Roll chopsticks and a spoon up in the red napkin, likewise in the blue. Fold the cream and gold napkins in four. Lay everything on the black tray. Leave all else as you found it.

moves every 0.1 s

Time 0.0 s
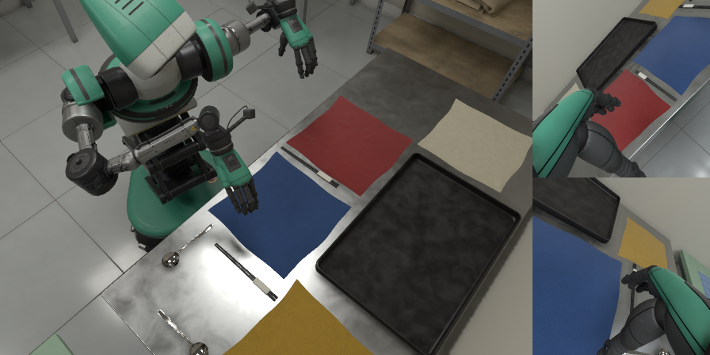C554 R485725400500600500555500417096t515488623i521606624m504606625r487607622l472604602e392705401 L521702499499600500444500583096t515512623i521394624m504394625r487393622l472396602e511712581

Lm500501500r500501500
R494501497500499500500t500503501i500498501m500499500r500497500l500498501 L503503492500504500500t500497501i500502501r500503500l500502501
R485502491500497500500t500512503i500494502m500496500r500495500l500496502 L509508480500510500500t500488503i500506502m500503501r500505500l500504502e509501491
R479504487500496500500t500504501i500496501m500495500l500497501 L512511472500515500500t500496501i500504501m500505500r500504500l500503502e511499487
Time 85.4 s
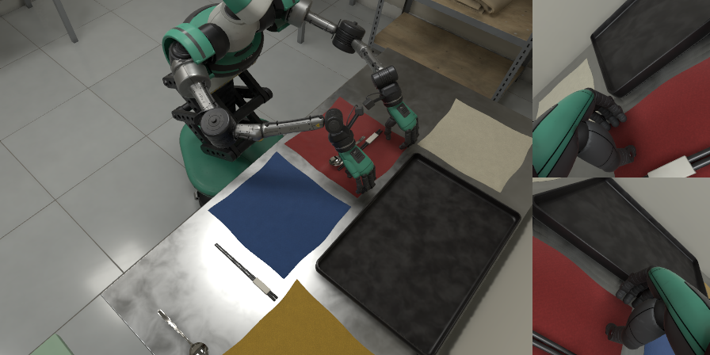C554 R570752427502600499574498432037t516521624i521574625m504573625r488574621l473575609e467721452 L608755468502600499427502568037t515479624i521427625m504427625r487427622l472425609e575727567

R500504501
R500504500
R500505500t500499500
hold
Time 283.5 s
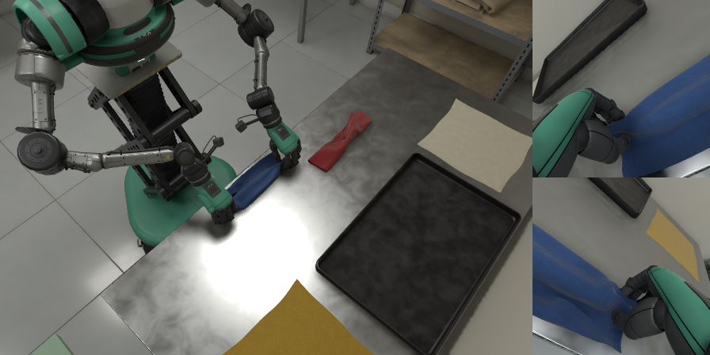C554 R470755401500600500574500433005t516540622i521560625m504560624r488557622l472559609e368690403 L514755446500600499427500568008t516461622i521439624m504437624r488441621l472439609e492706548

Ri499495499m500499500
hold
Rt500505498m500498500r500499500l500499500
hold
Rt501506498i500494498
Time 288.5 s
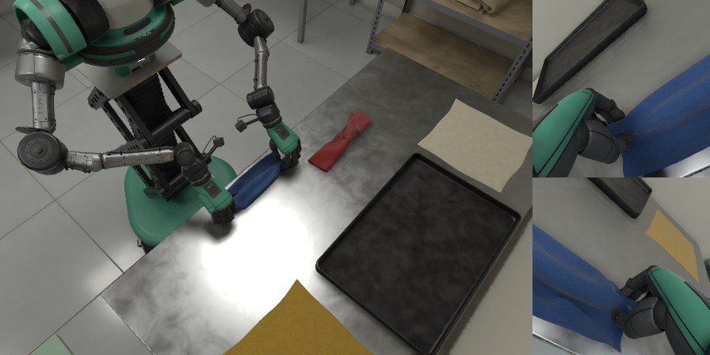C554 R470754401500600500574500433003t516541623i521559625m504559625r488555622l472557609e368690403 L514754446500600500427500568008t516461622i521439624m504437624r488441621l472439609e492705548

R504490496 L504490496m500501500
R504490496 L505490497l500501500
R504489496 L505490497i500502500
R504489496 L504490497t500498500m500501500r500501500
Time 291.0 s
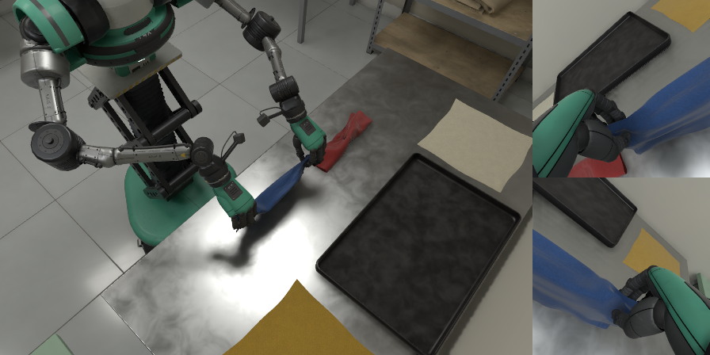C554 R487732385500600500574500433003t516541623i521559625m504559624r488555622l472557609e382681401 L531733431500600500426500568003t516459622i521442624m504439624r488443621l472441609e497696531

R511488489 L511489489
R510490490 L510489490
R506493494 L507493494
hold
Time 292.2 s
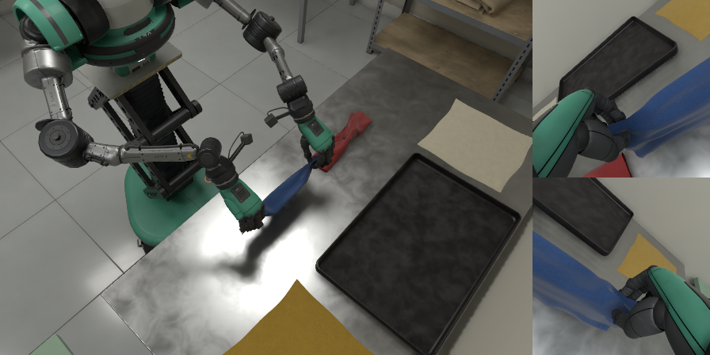C554 R491728381500600500574500433003t516541623i521559625m504559624r488555622l472557609e387679402 L535729427500600499426500568003t516459622i521442624m504439624r488443621l472441609e497693526

L500499500500501500500
hold
hold
hold
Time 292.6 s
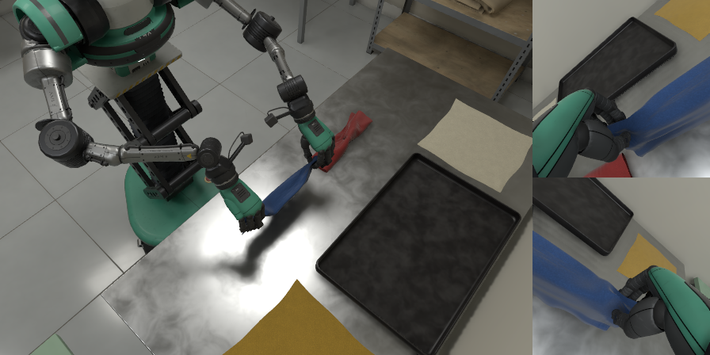C554 R491728381500600500574500433003t516541623i521559625m504559624r488555622l472557609e387679402 L535729427500600500427500568003t516459622i521442624m504439624r488443621l472441609e497693526

hold
hold
hold
hold
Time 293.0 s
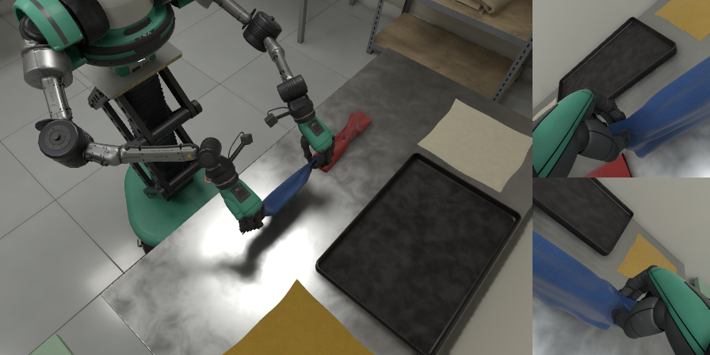C554 R491728381500600500574500433003t516541623i521559625m504559624r488555622l472557609e387679402 L535729427500600499427500568003t516459622i521442624m504439624r488443621l472441609e497693526

hold
hold
hold
R498502502 L498503502499500499500
R496505504499500499500 L496506504e501502508
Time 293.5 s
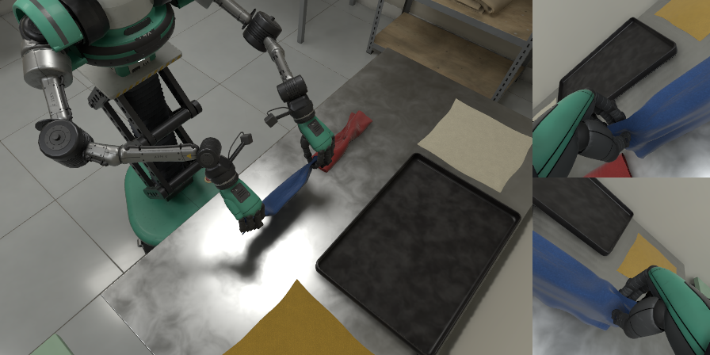C554 R491729381500600500574500432003t516541623i521559625m504559624r488555622l472557609e386679402 L535729427500600499427501568003t516459622i521442624m504439624r488443621l472441609e497694527

R494507505 L495507505499500499500
R494507505499500499500 L494507505
R494508505499500499500 L494508506499500499500
R494508505499500499500 L494507506
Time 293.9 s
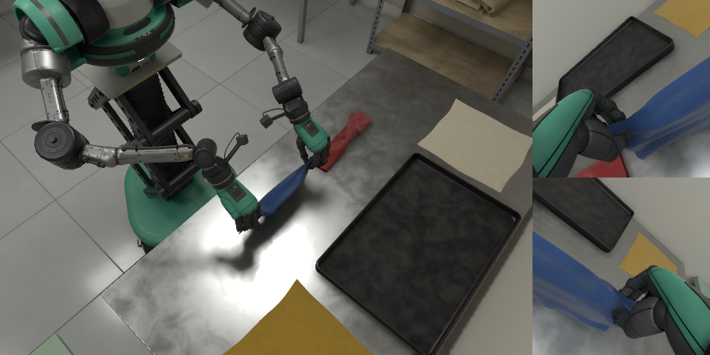C554 R488732383502600498574498433003t516541623i521559625m504559624r488555622l472557609e383681402 L532733429502600498427503568003t516459622i521442624m504439624r488443621l472441609e497695531

R494508506499500498500 L493508507499500499500
R493508507499500498500 L493508507498500498500
R491509508499500499500 L493509508
R491508508498500499500e490502498 L492509508499500499500
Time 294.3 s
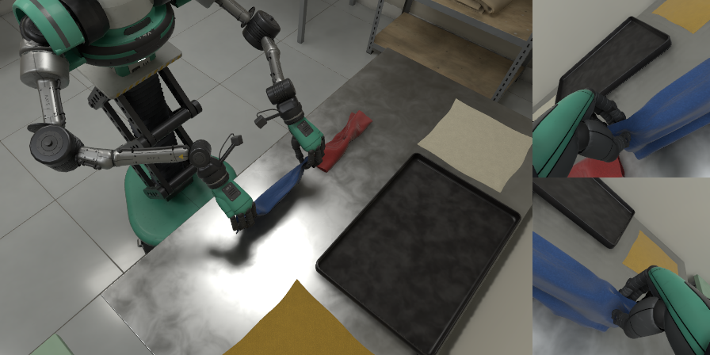C554 R485736386504600497574495433003t516541623i521559625m504559624r488555622l472557609e379684402 L529736432504600495427506568003t516459622i521442624m504439624r488443621l472441609e497698535

R491509507498500498500e490502498 L491509508499499498500
R491510508 L491509508
R491510509499500499500 L491509508499500499500
R491509508 L491510509
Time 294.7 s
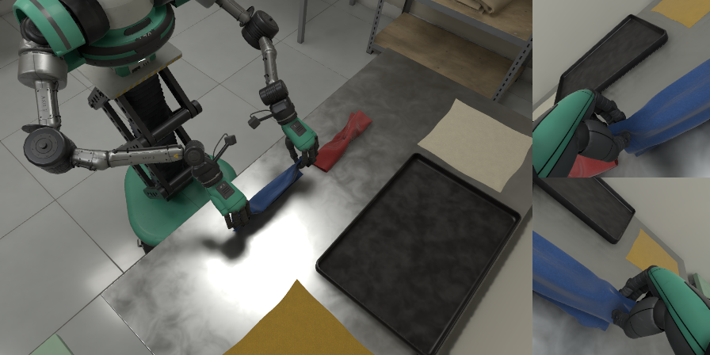C554 R482740389506600494574492433003t516541623i521559625m504559624r488555622l472557609e375685401 L526741435506600494427508568003t516459622i521442624m504439624r488443621l472441609e495701540

R491509509 L491509509
R491509508 L491509509
R490510508 L491509508
R490510508 L491510509
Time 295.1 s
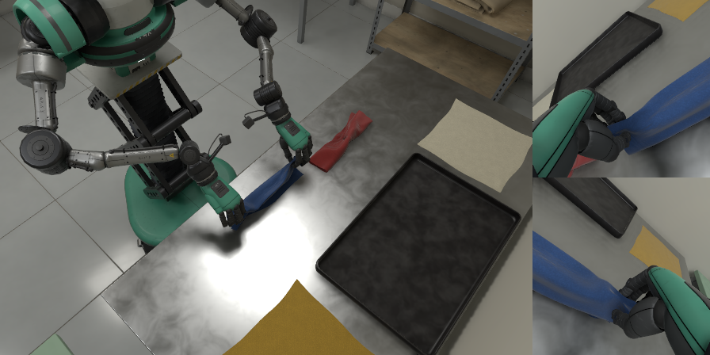C554 R478744393506600494574491433003t516541623i521559625m504559624r488555622l472557609e371687402 L522745439506600494427509568003t516459622i521442624m504439624r488443621l472441609e494703544

R491509509 L491510509
R491509508 L491509509
R494505505 L495505505
L498502502
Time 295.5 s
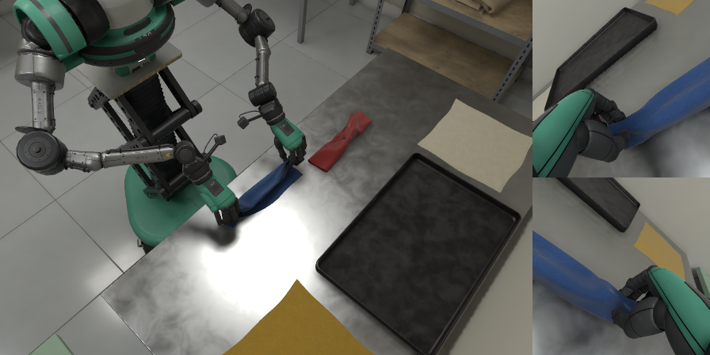C554 R474748396507600494574491433003t516541623i521559625m504559624r488555622l472557609e369688402 L518749442506600494427509568003t516459622i521442624m504439624r488443621l472441609e493705548

hold
R500500500
R500500500501500501500 L501500499
R502502498504500504500 L504502497503500504500
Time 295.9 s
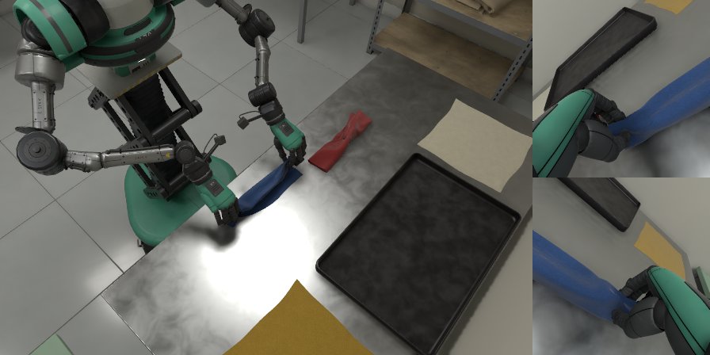C554 R474748396506600494574492433003t516541623i521559625m504559624r488555622l472557609e369688402 L518749442506600494427509568003t516459622i521442624m504439624r488443621l472441609e493705548

R505505496507501508500 L506504494507500508500
R506506495509500509500 L507506493509500510500e505491477
R506505495509500509500 L507506493509500509500
R505504496508500508500 L506504494508501508500
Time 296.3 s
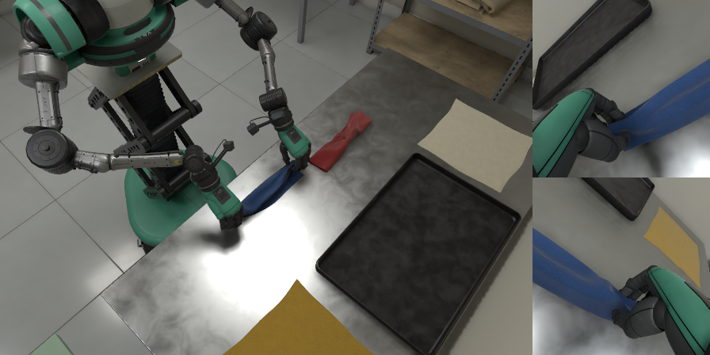C554 R476751395493600507573510433003t516541623i521559625m504559624r488555622l472557609e376687403 L521751440493600506427491567003t516459622i521442624m504439624r488443621l472441609e494702539

R504504497506500507500 L504504495506501507500
R502503498504500505500i500495499 L503503496504500505500
R502501498503500503500 L502502498503500503500
Rl500499500 L502501499
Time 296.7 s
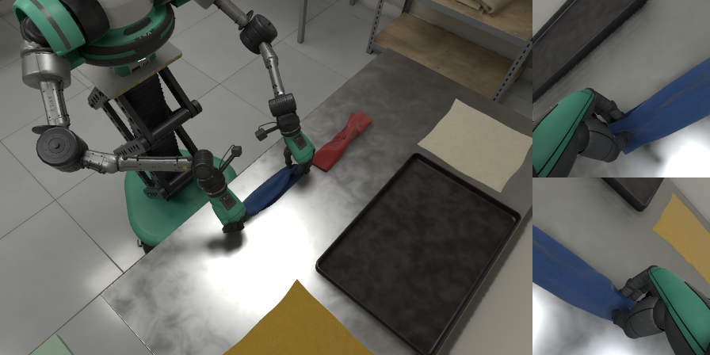C554 R477752394485598514572520434003t516541623i521559625m504559624r488555622l472557609e381687404 L522753439485598513428480567003t516459622i521442624m504439624r488443621l472441609e494700533

R500500500
R499500500499500500500t500503499i500497499m500499500r500502500l500501500 Lt500499500i500501500r500499500l500499500
R500500500499500499500t500496501i500501500m500502501r500505500l500505500 L500499501499500499500t499507502i500497501m500498501r500495500l500495500
R500500500499500499500t499489502i500506500m500506501r500509500l500507500 Lt499512502i500494501m500496501r500492500l500492500
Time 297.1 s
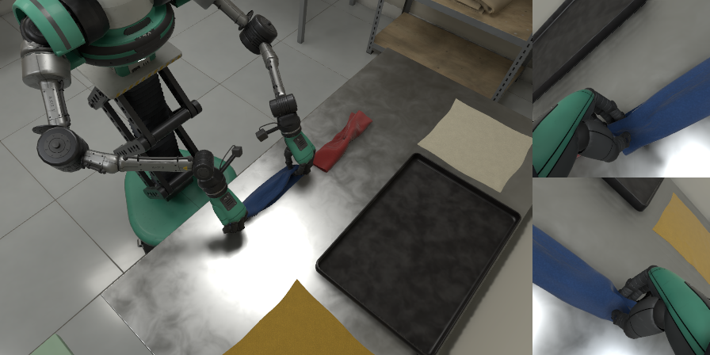C554 R477752394486598514572520434004t516540623i521559625m504559625r488557622l472559609e381687404 L522753439485598513428481567005t516460623i521442624m504439625r488442621l472439609e494700533

R499500500499500499500t499491501i500503500m500503500r500506500 L500500501499500499500m500497501r500494500l500494500
R499500500499500499500t500489501i500507500m500506500r500508500l500508500 L500500500499500499500t500510501i500493500m500495500r500493500l500493500
R500499500498500498500t500497500i500502500m500501500r500502500l500504500 L500500500499500498500t500503500i500497500m500498500r500497500l500498500
R500499500t500494500i500506500m500506500r500506500l501507500 L500499501498500498500t500507500i500493500m500494500r500493500l500494500
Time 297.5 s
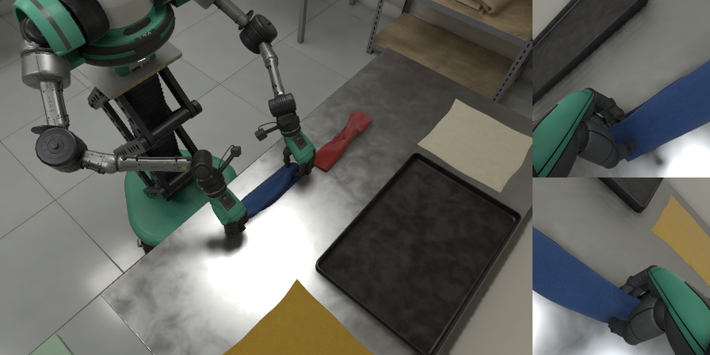C554 R477752394488599512572517433022t515528624i521565625m504565625r488566622l472567609e380687404 L522753439487599511428483567024t515473624i521434625m504433625r488433621l472431609e494701534

R499500501499500498500t500498500i500502500m500502500r500502500l501503500 L499499501498499498500t500502500i500498500m500498500r500498500l500498500
R499500501498500498500t500493500i500507500m500507500r500507500l500507500e496497498 L500499501498499498500t500507500i500493500m500493500r500493500l500493500
R499499500498500498500t500498500i500502500m500502500r500502500l500502500 L500499501498500498500t500503500i500498500m500498500r500498500l500497500
R500499500498500498500t500493500i500507500m500507500r500507500l500506500 L500499501498500498500t500507500i500493500m500493500r500493500l500493500
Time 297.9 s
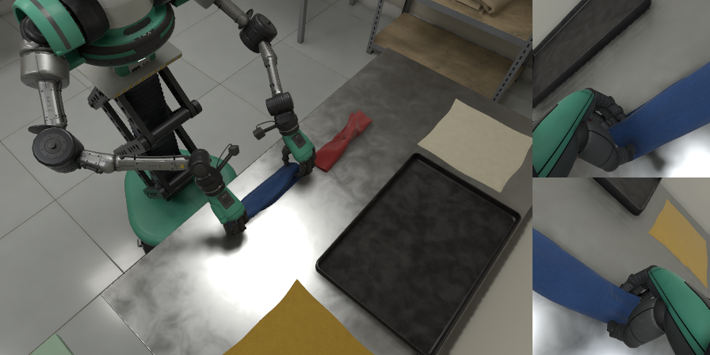C554 R477752394490599509573513433032t515523624i521571625m504571625r487571622l472573609e378687403 L523752439490599508427487567035t515478624i521428625m504428625r488427621l472425609e494701536

R499500500498500498500t500497500i500502500m500502500r500502500l500502500 L499500500498500498500t500503500i500498500m500498500r500498500l500498500
R499499500498500498500t500493500i500507500m500507500r500507500l500507500 Lt500507500i500493500m500493500r500493500l501493500
R499499500498500498500t500498500i500502500m500502500r500502500l500502500 L500499501498500498500t500502500i500498500m500498500r500498500l501498500
R499500500498500498500t500493500i500506500m500507500r500507500l500507500 L500499501498500498500t500507500i500493500m500493500r500493500l500493500
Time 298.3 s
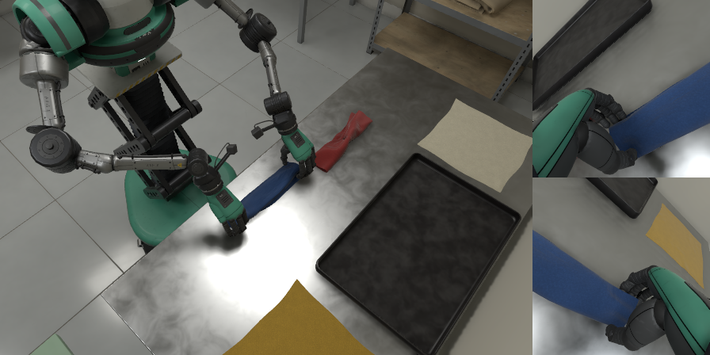C554 R477752393493600506573509433044t515518624i521577625m504577625r487577622l472579610e377687403 L522752439493600506427491568047t515484624i521422625m504422625r488421622l473419610e494702537

R499499501498500498500t500498500i500502500m500502500r500502500l500502500 L500499501498500498500t500502500i500498500m500498500r500498500l500498500
R499497501498500498500t500493500i500507500m500506500r500507500l500506500 L500497501498500498500t500507500i500493500m500493500r500494500l500494500
R498495500498500498500t500498500i500502500m500501500r500502500l500501499 L500495502498500498500t500502500i500499500m500499500r500499500l500499500
R498491499498500498500t500493500i500506500m500506500r500506500l501503500 L500491502498500498500t500505500i500496500m500496500r500496500l500497500
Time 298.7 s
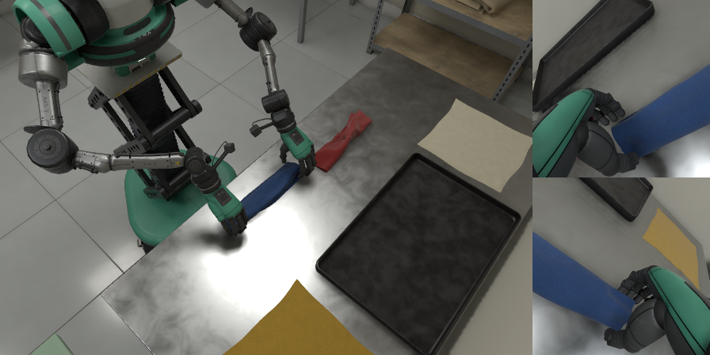C554 R476751394496600503574505432054t515512624i521582625m504582625r487583622l472584610e375687402 L523751439496600503427495568058t515490624i521417625m504416625r488416622l472414610e494702539

R498487499498500498500t500498500i500501500m500502500r500501500l500502500 L500487503498500497500t500502500i500498500m500498500r500498500
R497484499498500497500t500496500i500504500m500504500r500504500l501502500 L501484503498500497500t500503500i500497500m500497500r500497500l500498499
R497482499498500497500i500502500r500502500l500503500 L501482503498500497500
R497481499498500497500 L501481503497500497500l500498499
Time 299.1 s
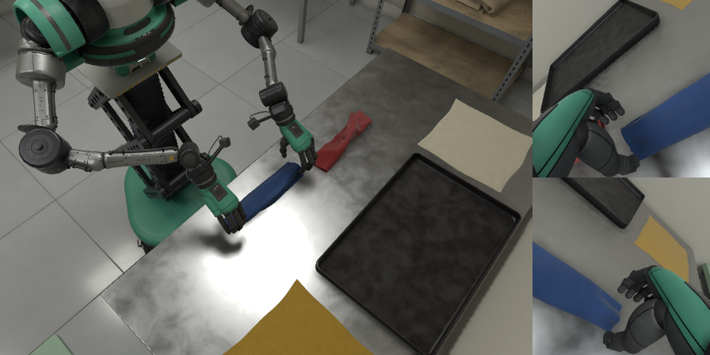C554 R475744393500600500574500432062t514508624i521586625m504586625r487586622l473587609e372685401 L523745440500600499427501568063t514492624i521414625m504414625r488414622l473414610e495702542

R497482499498500498500 L501482503497500498500
R498489499498500499500 L501489502
hold
hold
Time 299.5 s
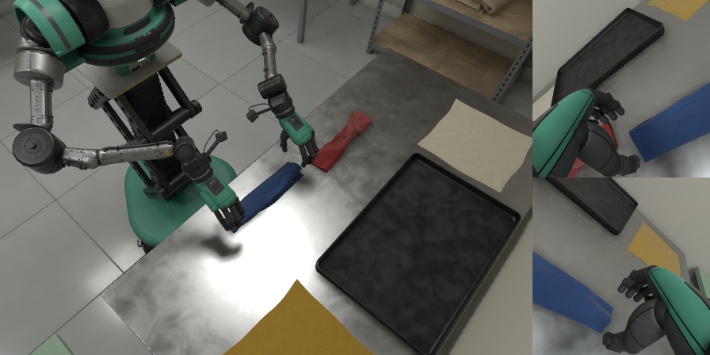C554 R475739392503600497574496432063t515508624i521586625m504586625r487587622l472589609e370684400 L523740441502600497427504568064t515493624i521414625m504414625r488413622l473414610e496701544

L500500500l499495499
hold
Ll500498499 B501503500
B502510500
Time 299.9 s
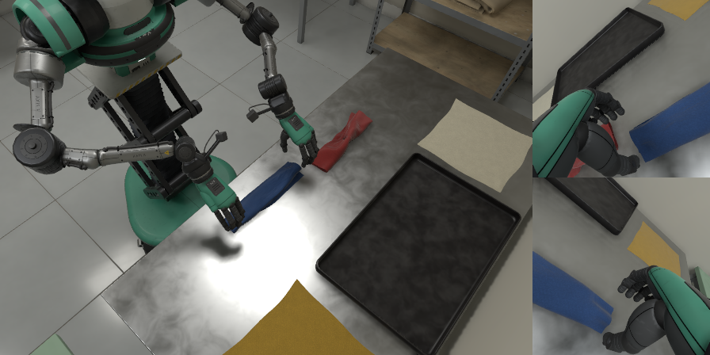C554 R475740392503600498574496432063t515508624i521586625m504586625r487587622l472589609e370684401 L524740441502600497427504568064t515493624i521414625m504414625r488413622l472410609e496701544

R501499501 B503517500
L502500502500500500500 B504524500
B505531500
B506537500
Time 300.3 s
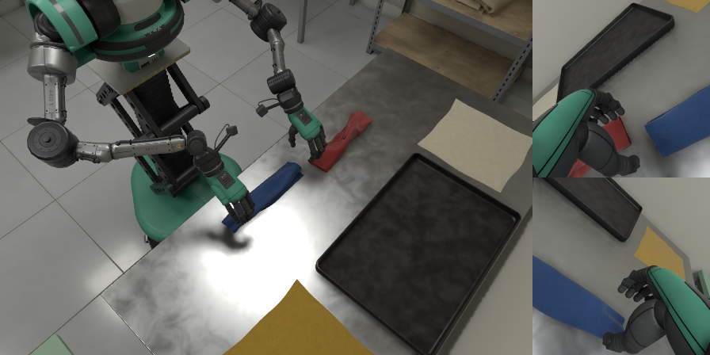C554 R483739399503600498574496432063t515508624i521586625m504586625r487587622l472589609e378684407 L531740447503600497427504568064t515493624i521414625m504414625r488413622l473411609e504701550

B507542500
L501500501 B508548501
B509553501
B510558500
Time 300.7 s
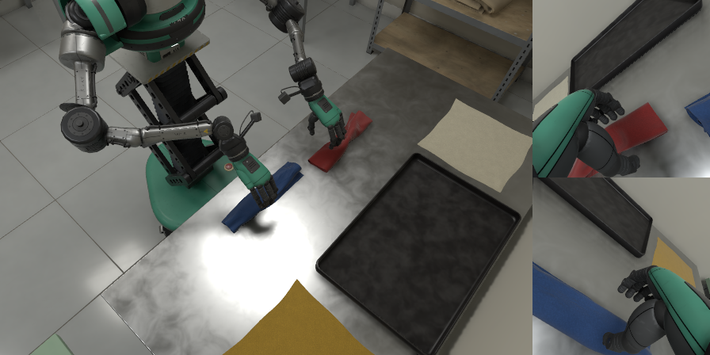C554 R499739411503600498574496433063t515508624i521586625m504586625r487587622l472589609e395684419 L548740460503600497427504568064t515493624i521414625m504414625r488413622l473411609e520701563

B511561500
B512565500
B512567501
R500500500 B512570500
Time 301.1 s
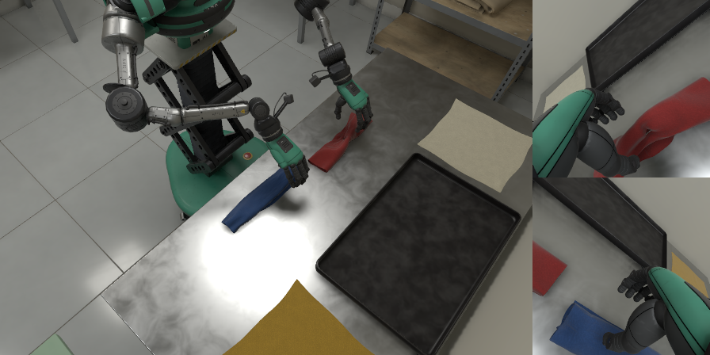C554 R522739428503600498574497433063t515508624i521586625m504586625r487587622l472589609e417684436 L571740477503600497427504568064t515493624i521414625m504414625r488413622l473411609e543701580

B512571500
B512572500
B512571501
L500500500 B512570501
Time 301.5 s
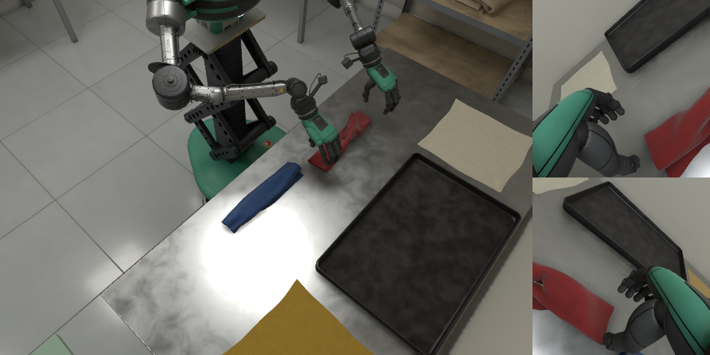C554 R547739448503600498574497433063t515508624i521586625m504586625r487587622l473589609e442684456 L596740497502600497427504568064t515493624i521414625m504414625r488413622l473411609e568701600

B512569500
B512567500
B512564500
B511561501
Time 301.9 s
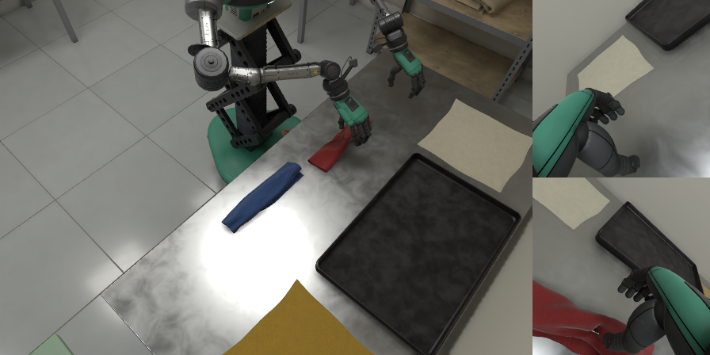C554 R571739466502600498574497433063t515508624i521586625m504586625r487587622l473589609e466684474 L620740515502600497426504568064t515493624i521414625m504414625r488413622l473411609e591701618

B510557501
B509552500
B508547500
B507542500
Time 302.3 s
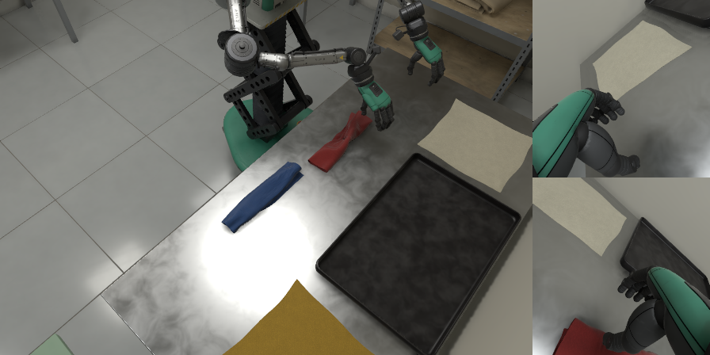C554 R590739481502600498574497433063t515508624i521586625m504586625r487587622l473589609e485684488 L638740529502600497426504568064t515493624i521414625m504414625r488413622l473411609e610701632

B506535500
B505529500
B504522500
B503516500
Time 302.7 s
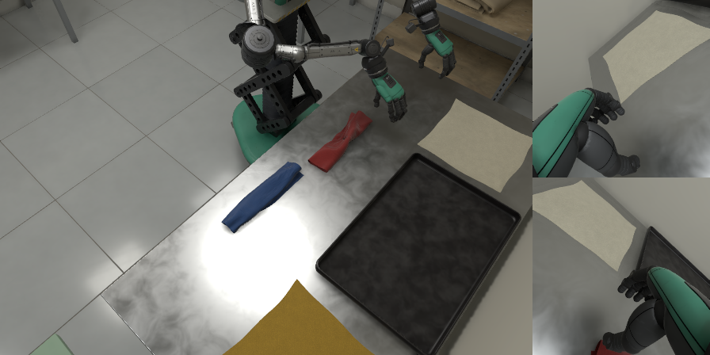C554 R600739489502600497574497433063t515508624i521586625m504586625r487587622l473589609e495684496 L649740538502600497426504568064t515493624i521414625m504414625r488413622l473411609e620701640

B501509500
hold
hold
hold
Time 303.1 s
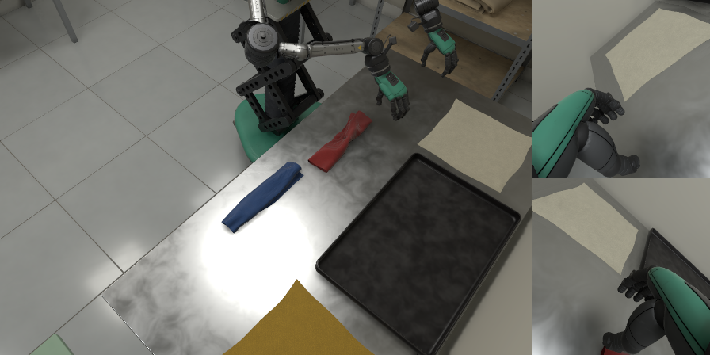C554 R602739490503600498574496433063t515508624i521586625m504586625r487587622l473589609e497684497 L650740539502600497426504568064t515493624i521414625m504414625r488413622l473411609e622701642

hold
hold
R507501496t500499500i500501500m500501500r500501500l500501500 L504501494i500499500m500499500r500499500
R513502491501500501500t500498500i500502500m500502500r500502500 L507502487501500501500t500501500r500498500
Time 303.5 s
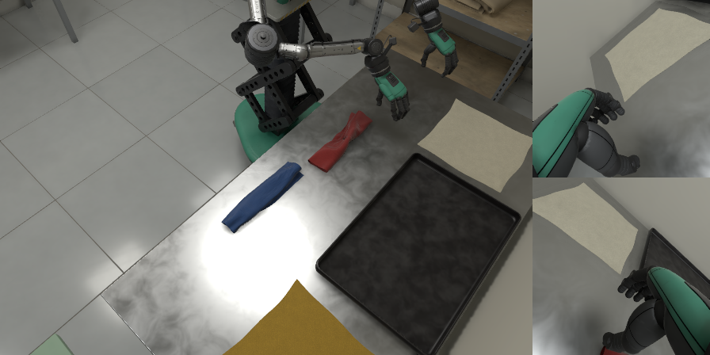C554 R603740489503600498574497433064t515507624i521586625m504586625r487587622l472589609e498684498 L651740538502600497426504567064t515493624i521414625m504413625r488413622l473411609e622701641

R516502489 L508502483m500499500
R516502489501500501500l500502499 L509503484501500501500t501502500i500499500m500499500l500501501
R515503490501500501500 L509502485501500501500m500499500
R516502490501500501500t501499500i500501500m500501500r500501500 L508502485501500501500t500502500i500498500m500498500r500499500l500499500
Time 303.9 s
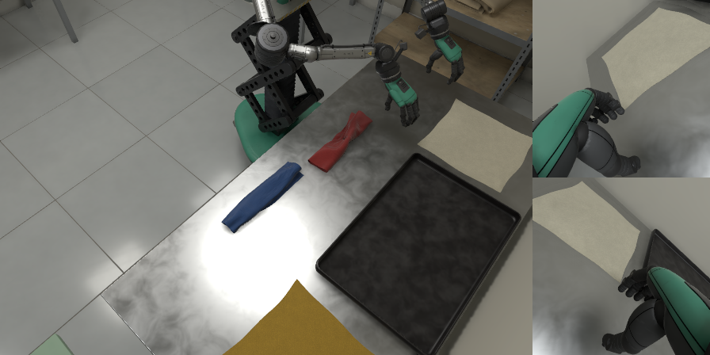C554 R609741485500600500574499433067t514506624i521588625m504588625r487588622l473588610e505685499 L655742531500600499426501568067t515494624i521412625m504412625r488412622l473411609e622700632

R516502490501501501500 L508502485501500501500l500498499
R515502489501501501500t500498500i500502500m500502500r500502500l499504499 L508502484501500501500r500499500l500497499
R515503490501500501500 L509503484501500501500r500499500
R516502490500500501500l499504499 L509503484501500501500t500501500i500499500m500499500r500499500
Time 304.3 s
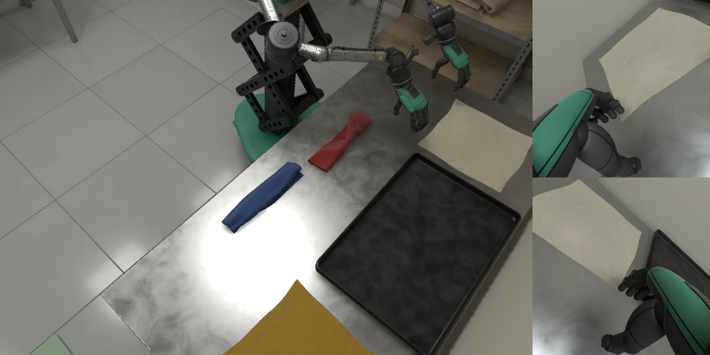C554 R616742480498600502574502432070t515504624i521589625m504590625r487590622l473590609e513684501 L658743524498600501426498568069t515495624i521411625m504411625r487410622l473409609e621697623

R516502490500500501500t500499500 L508503485501500501500r500499500
R515502490501500501500t500499500i500501500m500501500r500501500l500502499 L508502485501500501500t500502500i500499500m500499500r500499500l500499500
R515503489501500501500 L508502485501500501500t500501500m500499500r500499500
R515502490 L508502485501500501500
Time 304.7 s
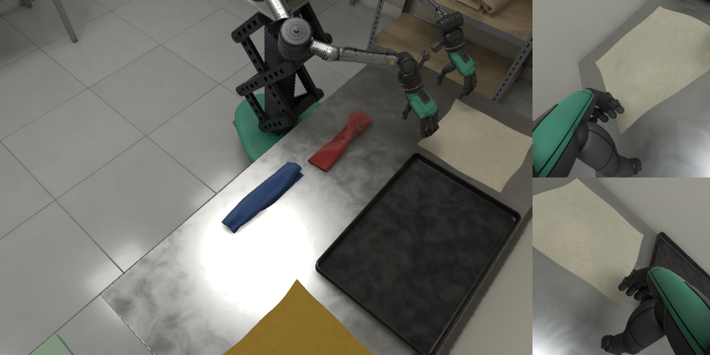C554 R623743476496600503574505433072t515503624i521590625m504590625r487591622l473591609e523683505 L662744518496600503427495568072t515497624i521410625m504410625r487409622l473409608e619693614

R509501494500500500500 L505501491
hold
hold
hold
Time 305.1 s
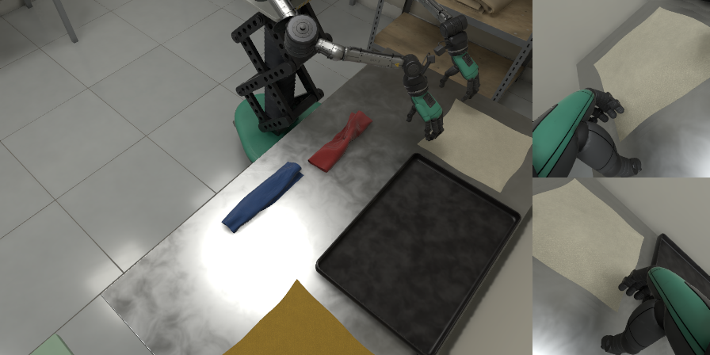C554 R625744474496600503574505433072t515503624i521590625m504591625r487591622l473590609e526683507 L664744516496600504426494568072t515497624i521410625m504409625r487409622l473409609e618691610

R500504500 L500504500
R501509499 L501509499
R501511500 L501511499
R501510500 L501510499
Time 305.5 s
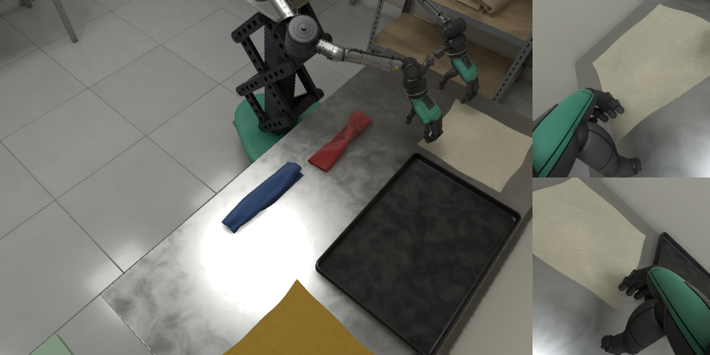C554 R626747474496600503574505433072t515503624i521590625m504591625r487591622l473590609e527684508 L664747515496600504426494567072t515497624i521410625m504409625r487409622l473409609e617692610

R500509500 L500510499
R500509500 L501510500
R500510500 L501510500
R501510500 L501510499
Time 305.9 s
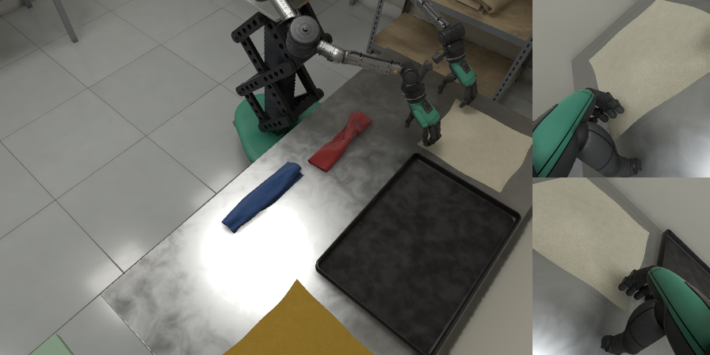C554 R626751474496600503574505433072t515503624i521590625m504591625r487591622l473590609e528685509 L664752515496600504426495568072t515497624i521410625m504409625r487409622l473409609e616692608

R501510500 L501510499
R501509500 L500509499
L500506500
hold
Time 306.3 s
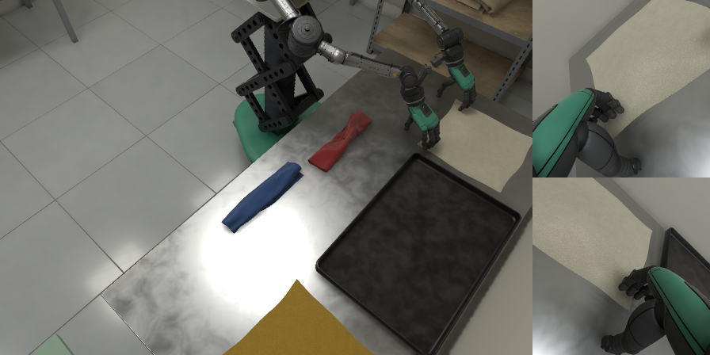C554 R626754474497600503574505433072t515503624i521590625m503590625r487591622l473590609e529686511 L665755515496600503427495568072t515497624i521410625m504410625r487409622l473409609e614692607

hold
Rm501500501
Lm500499501
R500502500 B495504500
B487512500
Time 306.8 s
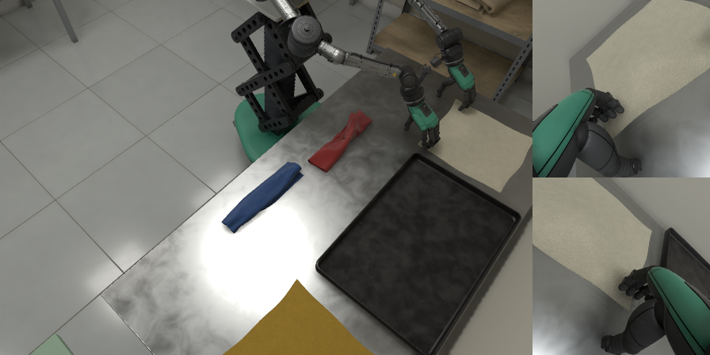C554 R626754474497600503574504433072t515503624i521590625m504590625r487591622l473590609e529686511 L665755515497600503427496568072t515497624i521410625m504409625r487409622l473409609e614692608

Lm500499501 B477521500
R499502506 B470527500
Lm499501501 B466531500
B464533499
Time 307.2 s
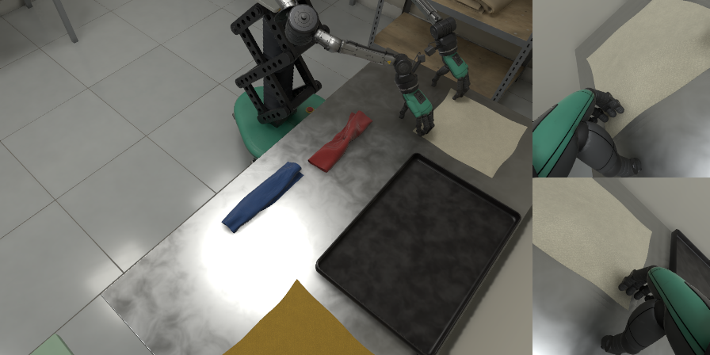C554 R625754491497600502574504432073t515503624i521590625m504591625r487591622l473590609e527686527 L663755531497600503427496568073t515497624i521410625m504407625r487409622l473409609e613693623

Lm499502501 B465532499
B469529499
Lm500502500 B475523500
Lm500502500 B483516500
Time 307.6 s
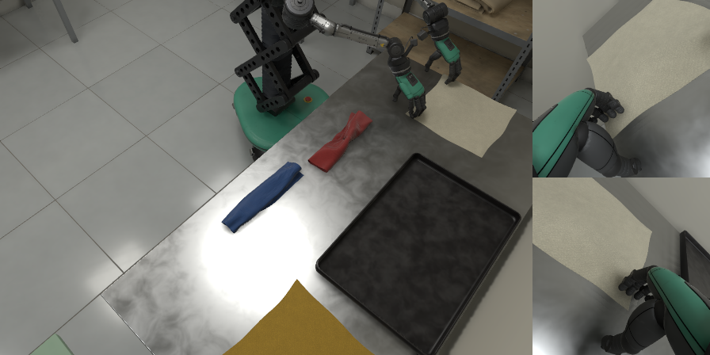C554 R623754509497600502573504432072t515503624i521590625m504591626r487591622l473590609e526686546 L661755550497600503427496568072t515497624i521410625m504409626r487409622l473409609e611693642

Rm500499500 B492507500
hold
hold
hold
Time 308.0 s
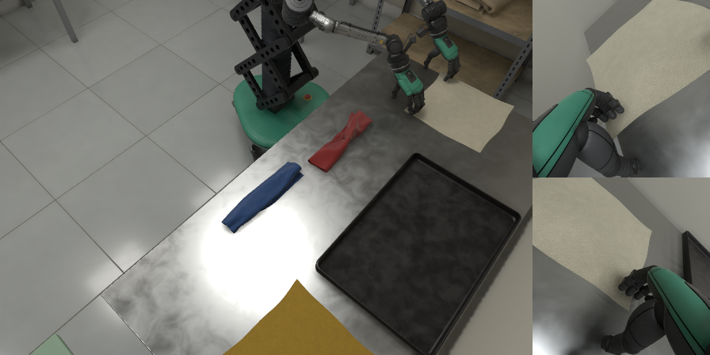C554 R623754511497600503574504432071t515503624i521590625m504589625r487591622l473590609e526686548 L661755552497600503427496568071t515497624i521410625m503411625r487409622l473409609e611692644

hold
Rm500502500 Lm500498501
Lm500498501
Rm500501500
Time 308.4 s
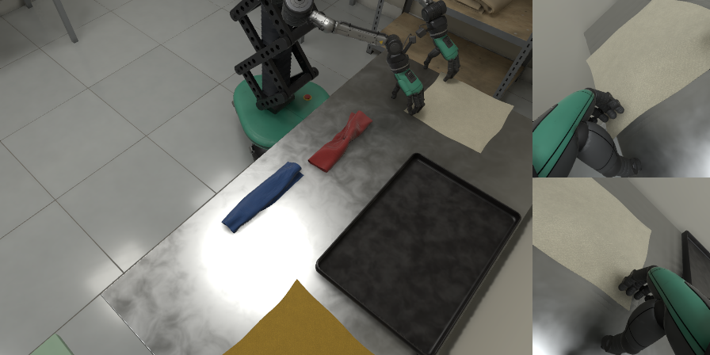C554 R622754512497600503573504432072t515503624i521590625m504590625r487591622l473590609e525686548 L661755552497600503427496568071t515497624i521410625m504410625r487409622l473409609e611692644

hold
Lm500498500
R501500500500500500500m500501501 L501500500500500500500m500497500
R499500501 L499500501
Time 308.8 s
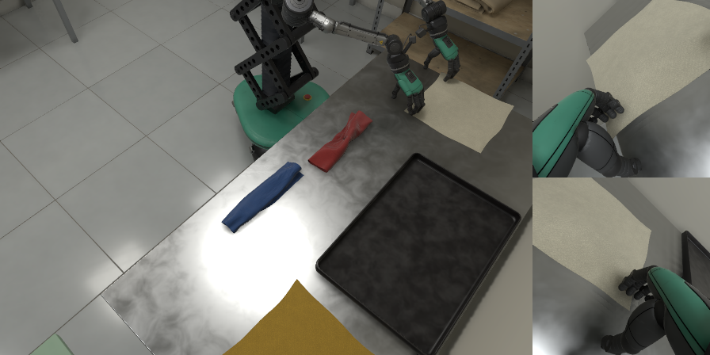C554 R623754512497600502573504432072t515503624i521590625m504591625r487591622l473590609e525686548 L661755552497600503427496568072t515497624i521410625m504409625r487409622l473409609e611693645

R497501502 L497500502
R494501505 L494500506
R491501508 L492500509m500501500
R488501511 L489500512
